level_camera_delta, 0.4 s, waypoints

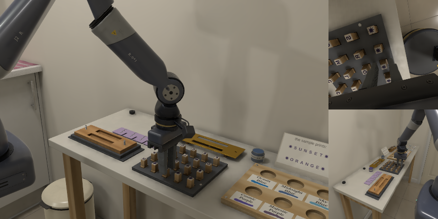R 13 453 751, 0 100 0, -61 0 -79, 26. Camera 493, 0 36 93, 100 -1 0

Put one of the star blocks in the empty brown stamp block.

R500507501500500500500
